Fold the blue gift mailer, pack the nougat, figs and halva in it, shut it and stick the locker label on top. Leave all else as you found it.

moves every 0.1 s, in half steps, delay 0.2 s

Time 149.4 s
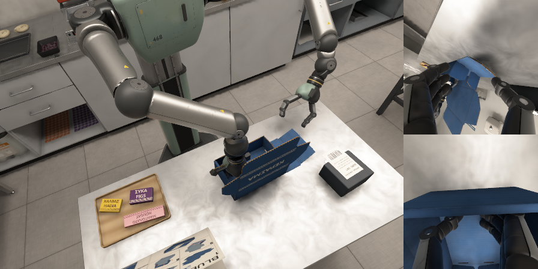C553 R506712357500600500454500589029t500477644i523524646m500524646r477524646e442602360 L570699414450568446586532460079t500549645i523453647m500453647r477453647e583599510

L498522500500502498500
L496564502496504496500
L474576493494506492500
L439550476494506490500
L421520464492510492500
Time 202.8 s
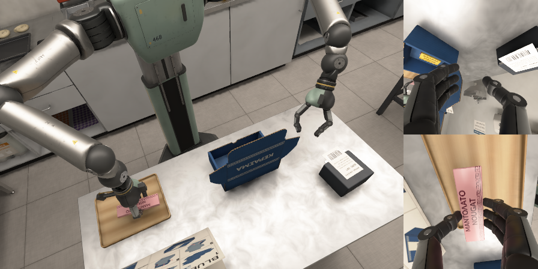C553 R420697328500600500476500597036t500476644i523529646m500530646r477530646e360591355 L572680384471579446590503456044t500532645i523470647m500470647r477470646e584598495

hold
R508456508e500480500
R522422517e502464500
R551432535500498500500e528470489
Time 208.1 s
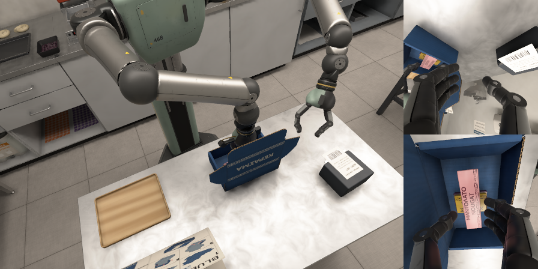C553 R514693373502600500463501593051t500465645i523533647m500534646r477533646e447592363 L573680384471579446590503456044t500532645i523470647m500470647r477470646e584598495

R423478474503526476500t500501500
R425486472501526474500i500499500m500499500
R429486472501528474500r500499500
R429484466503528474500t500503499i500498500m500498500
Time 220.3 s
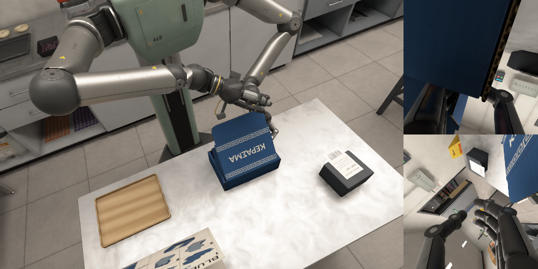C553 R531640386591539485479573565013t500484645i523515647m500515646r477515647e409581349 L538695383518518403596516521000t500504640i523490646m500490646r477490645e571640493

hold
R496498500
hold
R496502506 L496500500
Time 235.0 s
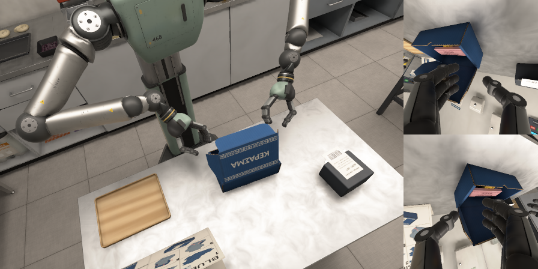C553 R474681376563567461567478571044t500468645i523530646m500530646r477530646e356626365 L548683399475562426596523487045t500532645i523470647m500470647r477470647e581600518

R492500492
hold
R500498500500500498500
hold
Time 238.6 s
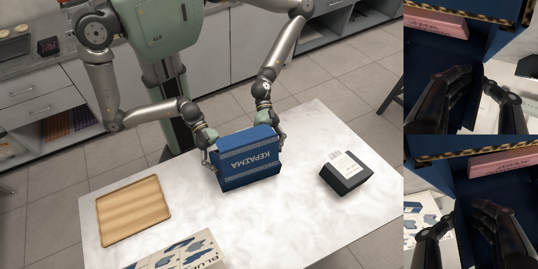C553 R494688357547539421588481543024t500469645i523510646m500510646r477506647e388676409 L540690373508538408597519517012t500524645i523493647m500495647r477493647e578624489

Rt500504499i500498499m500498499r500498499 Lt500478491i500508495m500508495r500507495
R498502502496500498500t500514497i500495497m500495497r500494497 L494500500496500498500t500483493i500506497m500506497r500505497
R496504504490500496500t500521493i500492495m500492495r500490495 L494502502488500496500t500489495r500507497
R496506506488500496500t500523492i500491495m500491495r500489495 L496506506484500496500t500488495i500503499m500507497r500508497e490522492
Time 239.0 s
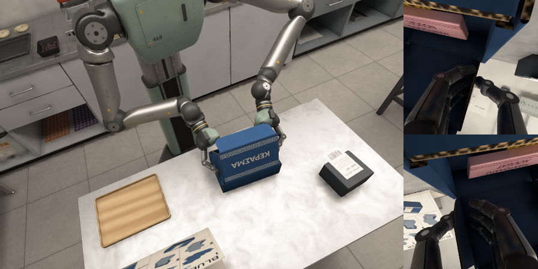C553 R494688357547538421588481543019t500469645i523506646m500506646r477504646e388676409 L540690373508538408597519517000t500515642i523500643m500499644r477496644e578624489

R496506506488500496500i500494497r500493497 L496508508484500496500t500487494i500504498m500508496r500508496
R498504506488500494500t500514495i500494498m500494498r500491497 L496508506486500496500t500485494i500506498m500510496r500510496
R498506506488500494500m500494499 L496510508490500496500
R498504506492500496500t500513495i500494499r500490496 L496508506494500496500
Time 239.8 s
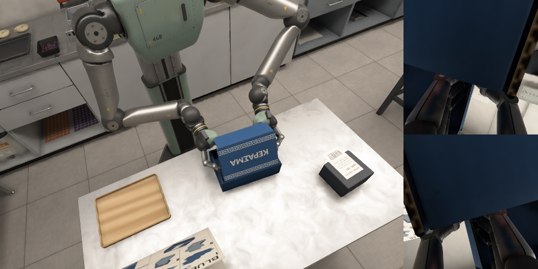C553 R494690359549525416587483546000t500481643i523498644m500498644r477497645e386676410 L539692374509524403598516513000t500515643i523501644m500500645r477497645e575631488

R498500500500500500500 L496504502498500500500
R498502500498500498500 L494506502
R498504502496500498500 L494506502498500500500
Rt500515494i500494497m500494497r500491495 L492508502498500500500
R498502502t500506498i500498499m500497499r500496498 L492506500498500500500
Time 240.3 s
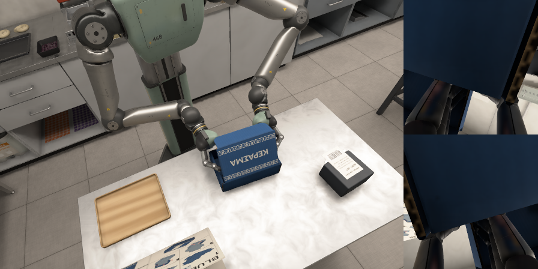C553 R494691359549523416587483546000t500481643i523497644m500497644r477497645e386676411 L539693375510522403598516513000t500515643i523501644m500500645r477498645e574632488

R496502500t500499500i500501500m500501500r500501500 Li500507496r500509496
R496500500 L494504500
Ri500501500m500501500r500501500
Rt500500499i500502500m500501500r500501500
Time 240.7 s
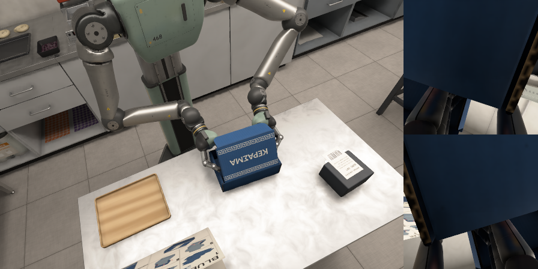C553 R493691359549523416587484546001t500480643i523498644m500498644r477498645e385676411 L538693375510520403598516513000t500515643i523501644m500500645r477498645e574633487

Rt500499500i500503500m500503500r500502500
Rt500494501i500509501m500509501r500509501
Rt500491501i500514502m500514502r500512500
R496500502t500489501i500516502m500516502r500516501
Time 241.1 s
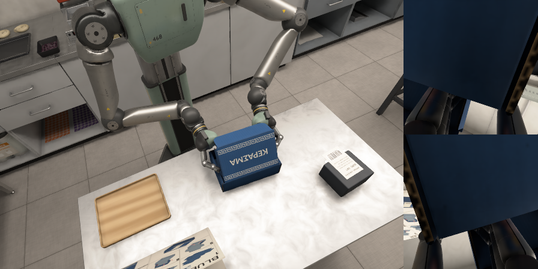C553 R493691359549523416587484546004t500478643i523500644m500500644r477499645e385676411 L538693375510520403598516513000t500515643i523501644m500500645r477498645e574633487

R492502508t500492501r500513501e492506518
R479498539498500500500i500510501m500510501r500512502e480512559
R466492575t500500501i500507501m500507501r500508501e469514597 Lt500484494i500508496m500511494
R458488593496500502500t500505501e463506609
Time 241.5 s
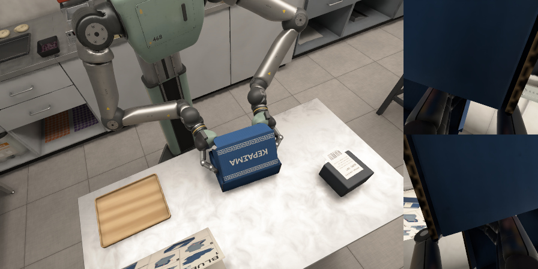C553 R492692361549523416587484546030t500468644i523515646m500515646r477515646e385676412 L538693375510520403598516513000t500515643i523501644m500500645r477498645e574634487

R456486595496498502500t500505500i500504500m500503500r500503500e459498605
R452486575500492506500t500505500i500502500m500502500r500502500
R447488551504484508500i500502500m500502500r500502500
R446490519508476510500t500503499i500499500m500500499r500500499
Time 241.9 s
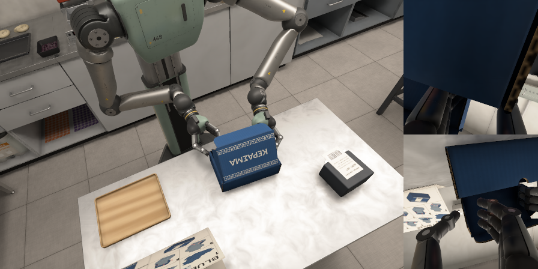C553 R484689380550523416587486548032t500471645i523521647m500521647r477521646e376678434 L538693375510520403598516513000t500515643i523501644m500500645r477498645e574634487

R450492497512472514500t500505498i500498499m500498499r500498499
R454492483514470516500t500504499i500499500m500499500r500499500
R459492477514470516500t500501500i500502500m500502501r500502501
R471490465514472518500t500498501i500504501m500504501r500504501
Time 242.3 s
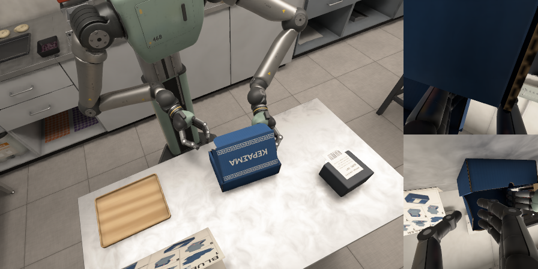C553 R473687383561534429578490562029t500474644i523521646m500521646r477521646e358671429 L538693375510520403598516513000t500515643i523501644m500500645r477498645e574634487

R483488454517474520500t500498501i500504500
R493488452517480520500t500496501i500505500m500505500r500505500 Li500509495m500512493r500508496
R499488458512484518500e483410386
R503488462510486516500t500498500e493410398
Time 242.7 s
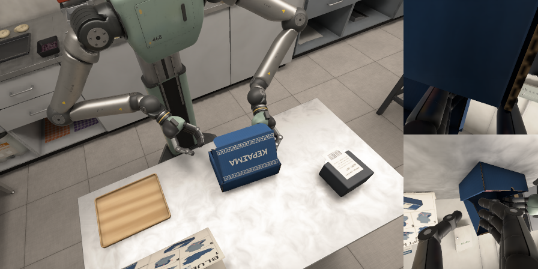C553 R469686375569549447565492576032t500474645i523524647m500524647r477524647e344655405 L538693375510520403598516513000t500515643i523501644m500500645r477498645e574634487

R503488464510486514500t500498500i500502500m500502500r500502500e500412410
R503486464510486514500t500498500i500502500m500502500e508420420
R501484468512484514500
R503480468512482514500t500498500i500502500m500502500r500502500
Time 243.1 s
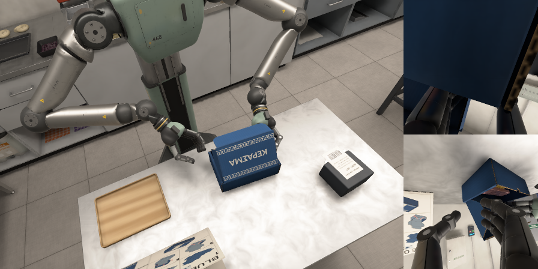C553 R470683368567561458557493582038t500471645i523527647m500527647r477527647e342637384 L538693375510520403598516513000t500515643i523501644m500500645r477498645e574634487

R505474466514476516500t500498500i500502500m500502500r500502500
R507466466516472518500t500498500r500502500
R507460470518470518500t500497500i500503500m500503500r500503500
R513456478518468516500i500502500m500502500r500502500
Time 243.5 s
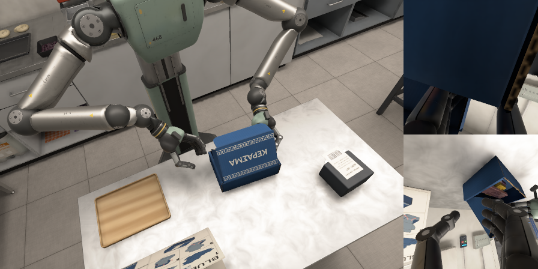C553 R471678360565571473545492589042t500470645i523529647m500529647r477529647e346626372 L538693375510520403598516513000t500515643i523501644m500500645r477498645e574634487

R520454485516466514500t500496500i500503500m500503500r500504500
R526454493516466512500t500498500i500501500m500501500r500502500
R534452501514466510500t500496500i500503500m500503500r500504500
R544452509512466508500t500498500i500502500m500502500r500502500e581470454
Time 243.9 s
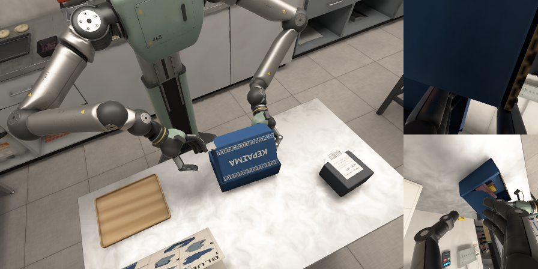C553 R474670356561580497525485596047t500467645i523532647m500532647r477532647e355621363 L538693375510520403598516513000t500515643i523501644m500500645r477498645e574634487

R553454519512464508500t500496500i500504500m500504500r500504500e583456454
R561456524510464508500t500498500i500502500m500502500r500501500e593446456
R575470532510466506500t500496500i500504500m500504500r500503500e605444461
R589482538508468506500t500498500i500502500m500502500r500501500e613438469
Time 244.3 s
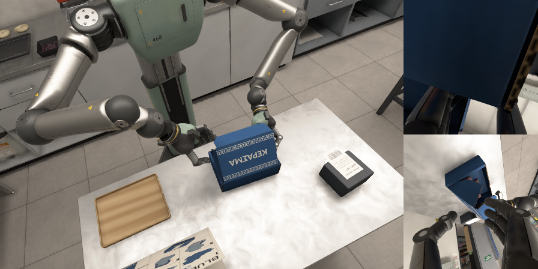C553 R483660359553582520500477597052t500464645i523534647m500534647r477535647e371615354 L538693375510520403598516513000t500515643i523501644m500500645r477498645e574634487

R595498540506474506500t500497500i500503500m500503500r500502500e619444479
R593510540504478508500r500502500e624468493
R593514542504478506500e630484503 Lt500485494i500509494
R581512536504482504500e608484511
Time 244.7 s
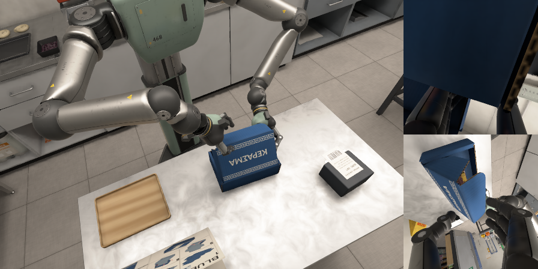C553 R502657368543583535480471594057t500462645i523537647m500537647r477536647e394602348 L538693375510520403598516513000t500515643i523501644m500500645r477498645e574634487

R545506519502490502500e564486508
Re518494504
R494498500
hold
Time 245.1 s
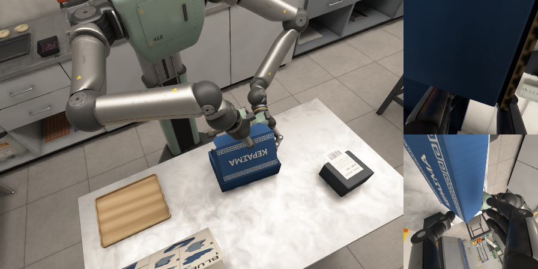C553 R517660374536584542471467590059t500461645i523538647m500538647r477538647e416599349 L538693375510520403598517513000t500515644i523502643m500500645r477497645e574634487

hold
hold
R498498500
hold
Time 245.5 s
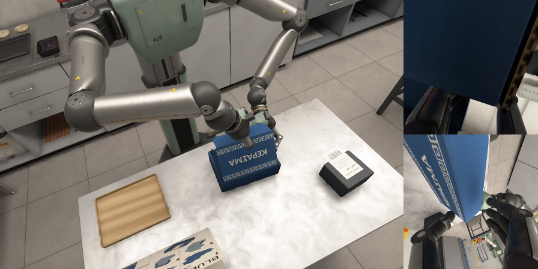C553 R516660374536583542471468590059t500461645i523538647m500538647r477538647e416599349 L538693375510520403598516513000t500515644i523502643m500500645r477497645e574634487

hold
R496522500502502502500
R496544500504502502500 Lt500489496i500506497m500509495r500507498
R496548502506502502500 L500504502t500496499i500502499m500503498r500502499
R496536502t500502500i500498500m500498500r500498500 L504504504t500501500i500499500m500499500r500499500
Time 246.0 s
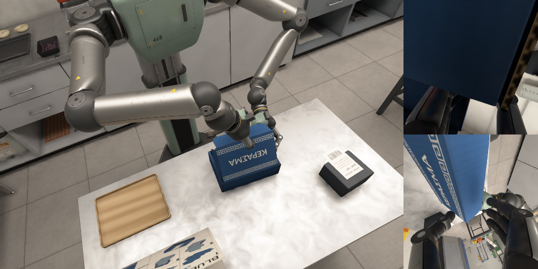C553 R516661374536583542472467590059t500461645i523538647m500538647r477538647e416599349 L538693375510520403598516513000t500516644i523502643m500500645r477497645e574634487

R494522504t500503500i500499500r500499500
R496512506t500506500i500497500m500497500r500497500 Lt500501500i500499500r500500499
L500500500i500498500m500499499r500500499
R496502504t500506500i500496500m500497500r500497500 Lt500503500i500496501m500497500r500498500
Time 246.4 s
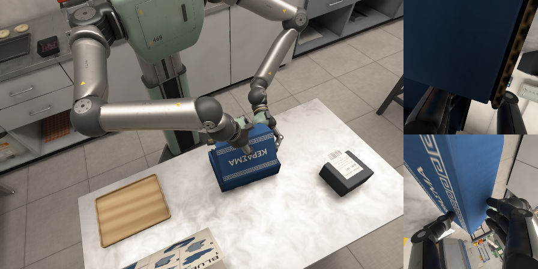C553 R516669374536583544473464589058t500461645i523537647m500537647r477537647e416604350 L538694375509521403598516513001t500517644i523501643m500498645r477495646e574633488

Ri500496500m500497500r500497500 Lt500508500i500489501m500489500r500491500
Rt500504500i500497500m500498500 L500498500t500511500i500484502m500485501r500487500
Rt500502500r500499500 L500498504t500508500i500484502m500485501r500484501
Rt500501500i500499500m500501500 L496498516t500502501i500490502m500491502r500485502
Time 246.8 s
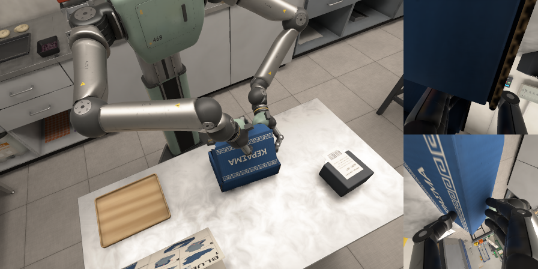C553 R516670374536583543473465590052t500464645i523536647m500534647r477534647e416605350 L539694375509521403598517513007t500520644i523498644m500496645r477493645e574633488

Rr500501500 L489494552500500498500t500501501i500493502m500494501r500486502
Rt500500499 L484490588500502496500i500495501m500496501r500496501e509488550
L481486605500504496500t500497500r500502500e510482560
Rm500501500r500501500 L485486600502504496500m500499500r500502500
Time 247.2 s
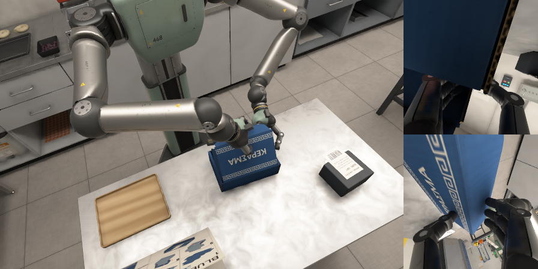C553 R516670374536583543473465590051t500465645i523535647m500534647r477533647e416605350 L538694380510521403598516513027t500526645i523483646m500482646r477477646e574633492

L502486580508512496500t500494498i500501499m500501499r500503499
L521486555514524496500t500499500i500498500m500498500r500501500e520422587
Rt500500501i500501500 L537488533518530496500
L541490521520532495500t500503501i500496501m500496501r500499501
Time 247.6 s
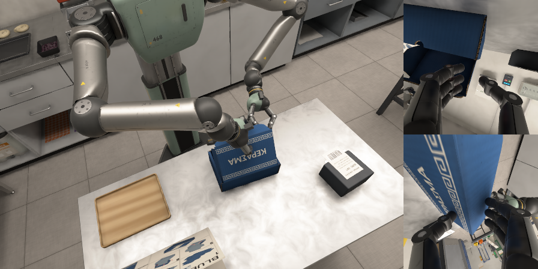C553 R515670375536583543473465590053t500463644i523535647m500535647r477534647e416605350 L536691401505524403599513509027t500524645i523480646m500480647r477477646e577626506

L544488515522534495500i500497500m500497500
L542490513522532497500
L528494509516520500500
hold
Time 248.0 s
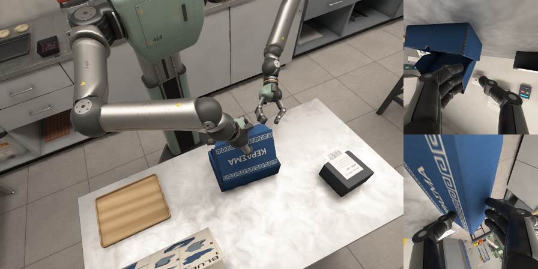C553 R516670374536583544473465590054t500463645i523535647m500535647r477534647e416605350 L544689406485538409599510488030t500525645i523477647m500477647r477477647e579609522

L500498500
hold
hold
hold
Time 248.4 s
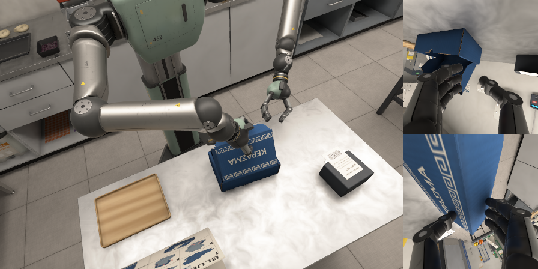C553 R516670374536583543473465590054t500463645i523536647m500535647r477534647e416605350 L548688408477544413597512480032t500525645i523476646m500476646r477477647e578605525

hold
R496500502
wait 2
R494508510486500496500
R490518518470500491500i500498500m500499500r500499500
R489522522466500489500t500503500
R491522522466500489500t500506499i500496500m500497500r500497500
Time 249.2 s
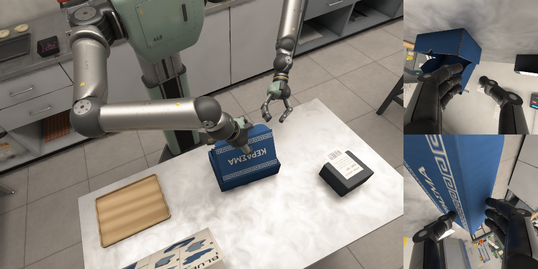C553 R515671375536584540473469591054t500463645i523536647m500535647r477534647e415605350 L548689408477544413597512480032t500525645i523476646m500476646r477477647e578605525

R493522520466500489500
R492524518466500491500t500506499i500496500m500497500r500497500
R492524516466500491500t500506499i500496499m500497499r500497499
R492526516466500489500i500496499m500497499r500497499
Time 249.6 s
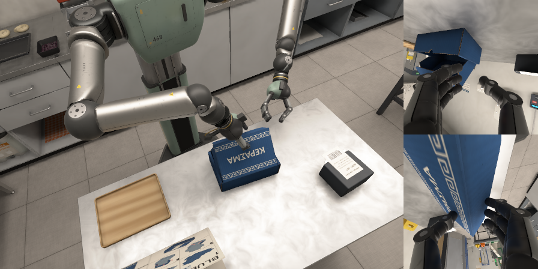C553 R514676379544588518471495596049t500466645i523534647m500533647r477532647e411607349 L548688408477544413597512480032t500525645i523476646m500476646r477477647e578605525

R492528516466500489500i500495499m500497499r500497499
R492530516466498489500t500504500i500496500
R492532516468498491500m500498500r500498500
R492534516472500493500e518522508
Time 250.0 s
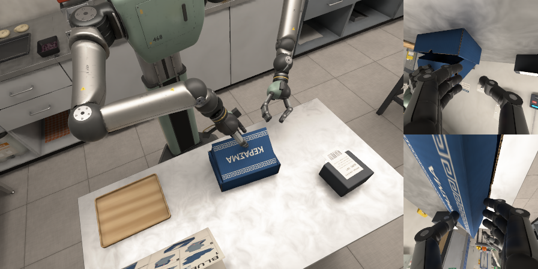C553 R513682382550586495472522594043t500469644i523532646m500530646r477529646e411610350 L548688408477544413597512480032t500525645i523476646m500476646r477477647e579605525

R494522510484500494500t500504499i500496499m500498500r500498500
R496508504494500498500
hold
Rt500503500i500497500
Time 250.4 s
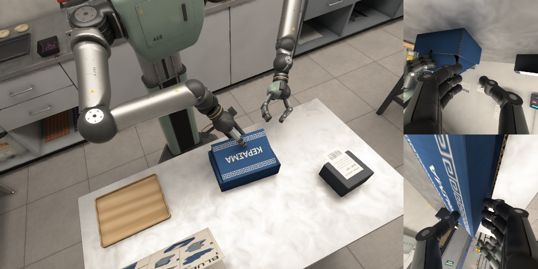C553 R512688384555581479474541587040t500470645i523531646m500528646r477528646e414614352 L548688408477544413597512480032t500525645i523476646m500476646r477477647e579605525

R498500500504500502500t500502500i500498500
R496502504514500504500t500501500i500499500
R494504508524502507500t500500499i500500499
R494504510530502509500t500499500i500501500m500501500r500501500
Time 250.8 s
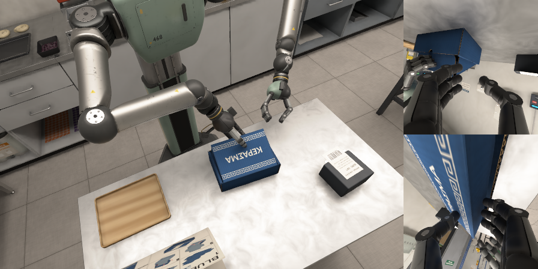C553 R512688384555581479474540588039t500470645i523530646m500527646r477527646e414614352 L548688408477544413597512480032t500525645i523476646m500476646r477477647e579605525

R494506510530500509500t500501500i500501500
R492508510532500507500t500501500
R494508510532500507500t500500499i500502500m500503500r500503500
R494510510532500509500t500496499i500506500m500507500r500507500
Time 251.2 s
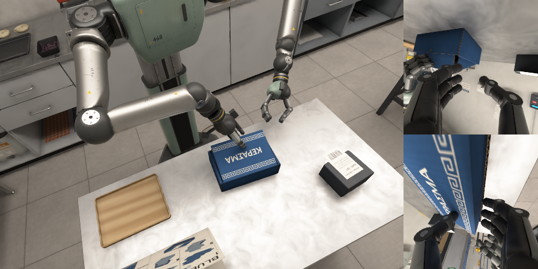C553 R512689386550587495472521594043t500467645i523531646m500528646r477527646e412614351 L548689408477544413597512480032t500525645i523476646m500476646r477477647e579605525

R494516510530500509500t500499499i500503500m500503500r500504500
R494524508526500507500t500497500i500505500m500505500r500506500
R496526504522500505500t500494501i500507501m500507501r500507501
R496518502t500492501m500509501r500508501
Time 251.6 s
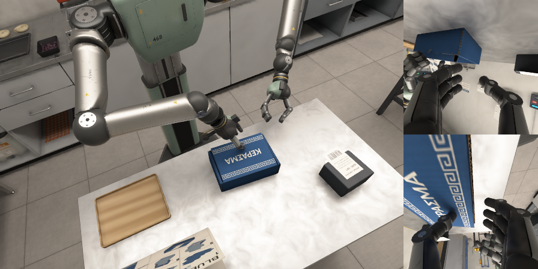C553 R511692389544588516472497596051t500463644i523535646m500532646r477532646e410616351 L548688408477544413597512480032t500525645i523476646m500476646r477477647e579605525

R496510502504500502500t500491501
Rt500491501r500504500
Rt500491501
R498512498
